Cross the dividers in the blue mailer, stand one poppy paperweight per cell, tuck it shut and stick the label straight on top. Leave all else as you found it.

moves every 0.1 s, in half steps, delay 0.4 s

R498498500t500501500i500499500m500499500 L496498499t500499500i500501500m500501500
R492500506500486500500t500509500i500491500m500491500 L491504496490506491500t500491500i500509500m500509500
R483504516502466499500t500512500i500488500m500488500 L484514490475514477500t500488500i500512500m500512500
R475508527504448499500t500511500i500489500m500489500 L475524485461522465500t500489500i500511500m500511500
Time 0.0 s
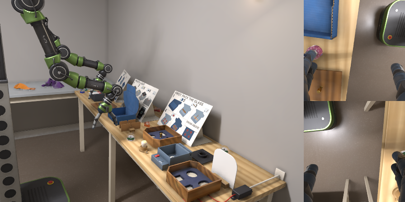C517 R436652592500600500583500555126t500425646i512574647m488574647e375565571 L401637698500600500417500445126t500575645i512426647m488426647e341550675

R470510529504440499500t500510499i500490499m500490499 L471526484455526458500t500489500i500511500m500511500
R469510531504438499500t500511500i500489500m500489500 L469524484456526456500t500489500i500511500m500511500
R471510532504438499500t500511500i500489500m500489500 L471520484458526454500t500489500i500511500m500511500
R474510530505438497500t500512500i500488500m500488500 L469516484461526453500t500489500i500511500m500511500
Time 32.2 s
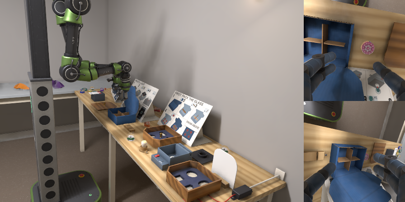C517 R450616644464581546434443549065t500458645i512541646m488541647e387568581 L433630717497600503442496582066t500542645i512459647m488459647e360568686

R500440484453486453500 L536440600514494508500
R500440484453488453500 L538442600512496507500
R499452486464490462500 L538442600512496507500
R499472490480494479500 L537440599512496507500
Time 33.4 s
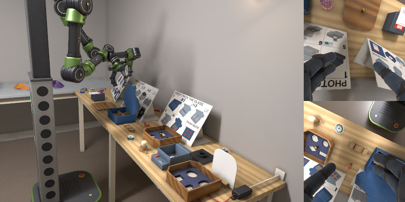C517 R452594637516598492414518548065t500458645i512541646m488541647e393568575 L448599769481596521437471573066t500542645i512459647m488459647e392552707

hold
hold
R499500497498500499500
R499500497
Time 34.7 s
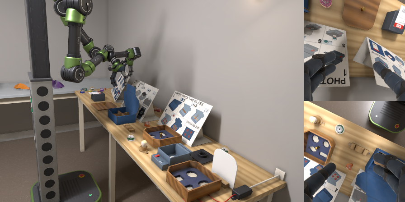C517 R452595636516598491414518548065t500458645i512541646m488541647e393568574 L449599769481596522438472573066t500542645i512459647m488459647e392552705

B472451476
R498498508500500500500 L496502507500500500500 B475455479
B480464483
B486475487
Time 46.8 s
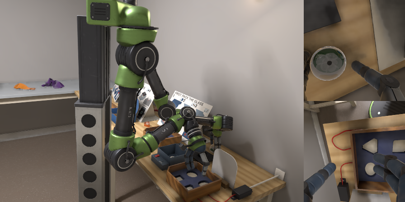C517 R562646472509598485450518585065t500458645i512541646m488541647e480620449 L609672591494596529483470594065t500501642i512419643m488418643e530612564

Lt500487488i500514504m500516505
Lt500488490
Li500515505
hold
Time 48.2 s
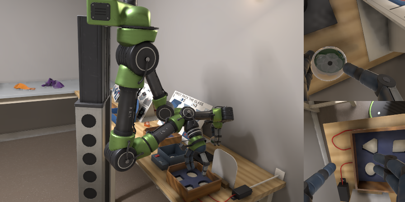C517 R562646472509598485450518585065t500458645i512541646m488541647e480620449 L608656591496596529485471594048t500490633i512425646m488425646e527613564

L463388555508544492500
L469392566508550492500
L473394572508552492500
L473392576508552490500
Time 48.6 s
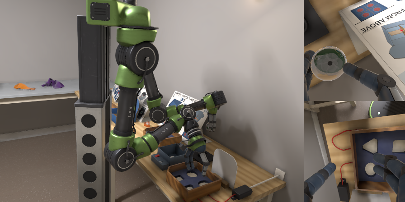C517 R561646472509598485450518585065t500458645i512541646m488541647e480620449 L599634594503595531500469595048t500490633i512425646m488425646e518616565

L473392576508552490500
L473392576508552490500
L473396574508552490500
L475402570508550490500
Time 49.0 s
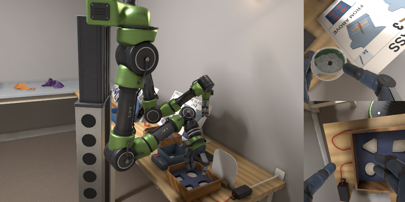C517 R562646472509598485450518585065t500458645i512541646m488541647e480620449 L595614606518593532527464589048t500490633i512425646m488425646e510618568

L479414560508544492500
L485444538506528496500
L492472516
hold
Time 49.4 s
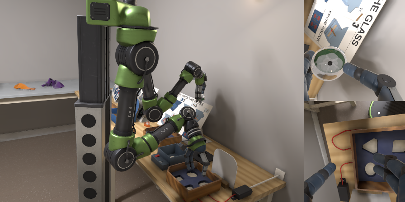C517 R562646472509598485450518585065t500458645i512541646m488541647e480620449 L590595620533590527552458574048t500490633i512425646m488425646e510618573

hold
hold
hold
hold
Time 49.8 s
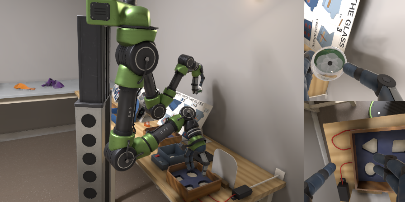C517 R562646473509598485450518585065t500458645i512541646m488541647e480620449 L588586626540589524562455563048t500490633i512425646m488425646e514617580

B500500502
B500502510
B500505522
B499508533
B498511544
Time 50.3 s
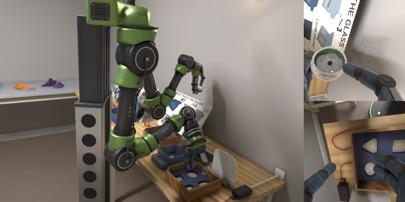C517 R562646472509598485450518585065t500458645i512541646m488541647e480620449 L588586626540588524562454564048t500490633i512425646m488425646e514617580

B498513553
B497515561
B497517567
B497518572
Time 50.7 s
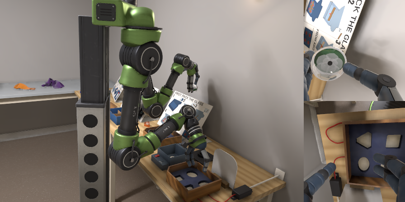C517 R564646482510598486443518580065t500458645i512541646m488541647e483620451 L579586637538588528557454568048t500490633i512425646m488425646e509617584

B496518576
B496518578
B496518577
B496518574
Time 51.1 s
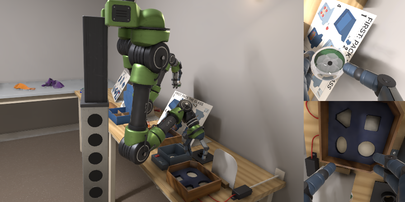C517 R566646511513598488427518566065t500458645i512541646m488541647e495620464 L547586666531588535541454579048t500490633i512425646m488425646e489617599

B497517570
B497516565
B497514558
B498512550
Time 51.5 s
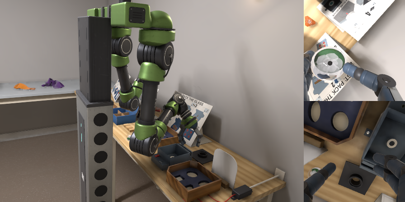C517 R562646538515598491415518549065t500458645i512541646m488541647e502620475 L511586685523588540523455586048t500490633i512425646m488425646e471617607

B499509540
B499507529
B499504517
B500502507
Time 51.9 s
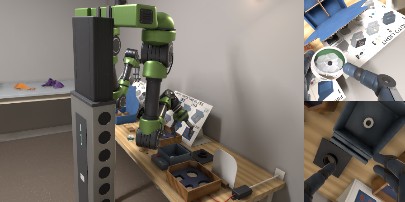C517 R554646562517598494407518532065t500458645i512541646m488541647e507620489 L475586697515589544507455589048t500490633i512425646m488425646e450617612

hold
hold
hold
hold
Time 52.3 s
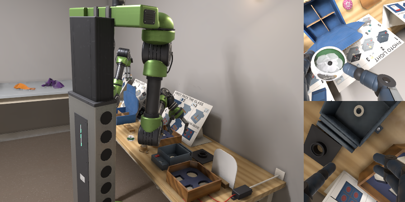C517 R549646570517598495405518525065t500458645i512541646m488541647e508620496 L461586699512588545500455589048t500490633i512425646m488425646e440617613

L497502497
L493532493
L490568490499498499500
L490598487
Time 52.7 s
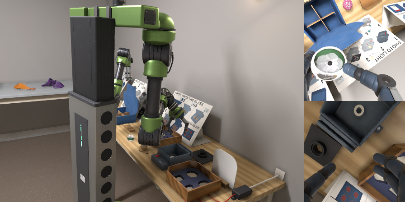C517 R550646570517598495405518525065t500458645i512541646m488541647e508620496 L461586699511588545500455589048t500490633i512425646m488425646e440617613

L493612490
L496620493
L499622496
L500622497
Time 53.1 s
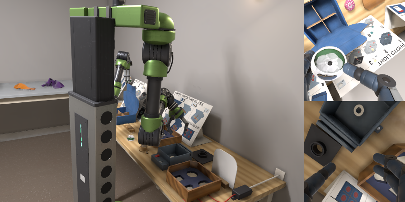C517 R550646571517598495405518525065t500458645i512541646m488541647e508620496 L460594698511589545499455589048t500490633i512425646m488425646e438618607

L500620497
L500620497
L499618496
L499610496
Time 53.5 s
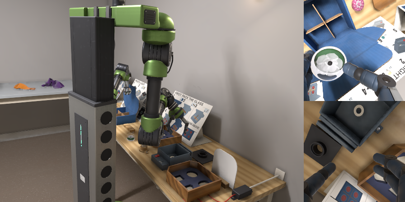C517 R550646570517598495405518525065t500458645i512541646m488541647e508620496 L459619698511589545499455589048t500490633i512425646m488425646e431621586

L499594496
L499558496
L500524497
hold
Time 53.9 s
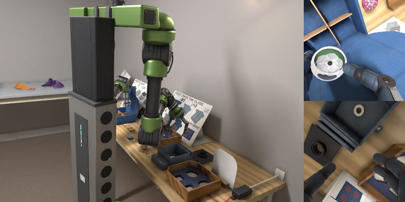C517 R550646570517598495405518525065t500458645i512541646m488541647e508620496 L459641698511589545499455589048t500490633i512425646m488425646e429620577

L500498497
hold
hold
hold
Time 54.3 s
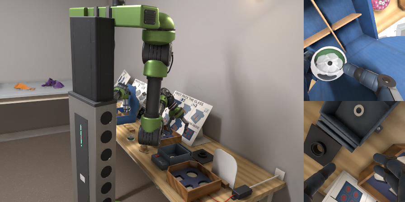C517 R550646570517598495405518525065t500458645i512541646m488541647e508620496 L460649698511589545499455589048t500490633i512425646m488425646e428620575

L497496497
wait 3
L507516499
L516534499
L517548500
L514548500501500499500
L508548500
L506544500
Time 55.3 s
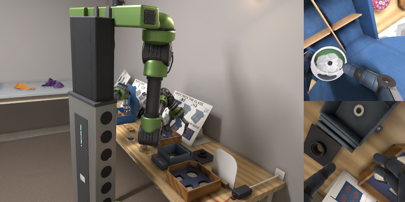C517 R550646570517598495405518525065t500458645i512541646m488541647e508620496 L460649698512589545499455589048t500490633i512425646m488425646e428620575

L504538499
L504534499
L503530497
L501524499
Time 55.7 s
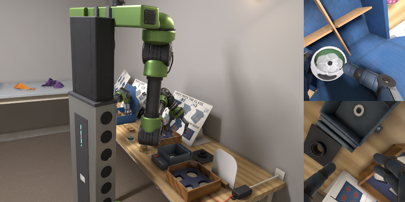C517 R550646570517598495405518525065t500458645i512541646m488541647e508620496 L463659698512588545498455589048t500490633i512425646m488425646e428620575

L501514499
hold
L500500497
hold
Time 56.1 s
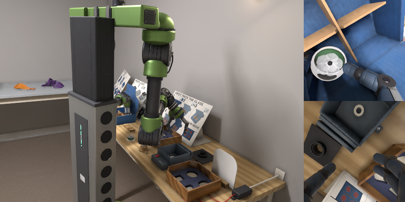C517 R550646570517598495405518525065t500458645i512541646m488541647e508620496 L463666698512588545499454589048t500490633i512425646m488425646e428620576

hold
Lt500507505i500499500m500500501
Lt500512508i500499500m500500501
Lt500515509m500501500
Lt500509505i500501500m500500499
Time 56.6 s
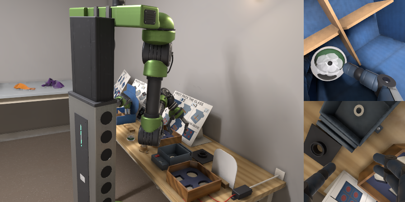C517 R550646570517598495405518525065t500458645i512541646m488541647e508620496 L464668698512588545498454589048t500490633i512425646m488425646e428620576

L499498499t500502501i500501500m500500499
Lt500494497
hold
Lt500496498
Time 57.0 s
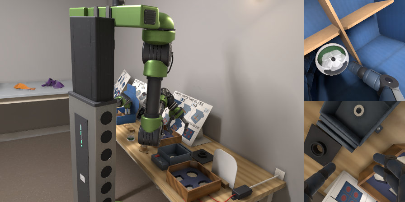C517 R550646570517598495405518525065t500458645i512541646m488541647e508620496 L464668698512588545498455589058t500500640i512424646m488425647e428620576

L499500499t500499499
hold
hold
hold
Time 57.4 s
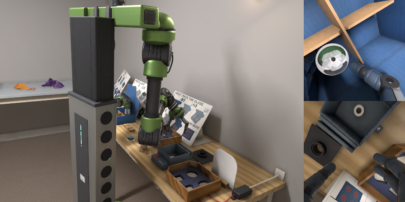C517 R550646570517598495405518525065t500458645i512541646m488541647e508620496 L464668698512588545498455589056t500498639i512426646m488425646e428620576

R527502482499502499500 L499478499
R557506466500506497500 L496458499
R584510451500508497500 L493442499
R595512445499508496500 L490438496
R604512443499508496500 L490438493
R605512441499510493500 L487440493
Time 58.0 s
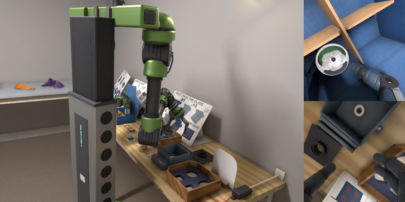C517 R552646569518598495405518526065t500458645i512541646m488541647e507619495 L463666698512588545498455589056t500498639i512425646m488425646e428620576

R606512440499510493500 L479442493500498500500
R606512440499510493500 L467442496500494500500
R606512440499510493500 L448440501500488500500
R606512440499510493500 L431438507500482500500
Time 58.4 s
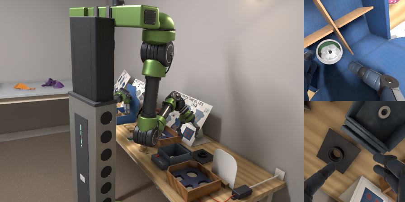C517 R570649560518598493407520530065t500458645i512541646m488541647e502619496 L462655698512588545498454589056t500498639i512425646m488425646e428620575

R606512440497510494500 L425440512500480500500
R606512443497508494500 L432448511501482501500
R606512443497508494500 L456466507
R606512440499510493500
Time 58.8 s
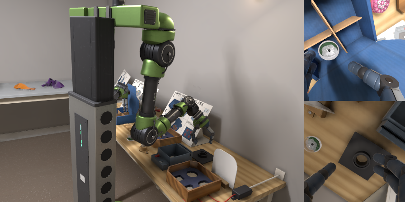C517 R587651550520598492409522535065t500458645i512541646m488541647e501620500 L457646697511588546495454589056t500498639i512425646m488425646e428620574

R606512440499510493500 L494494500500498500500
R605512441499510493500
R596510447497508494500 L499498499
R582508452497508494500
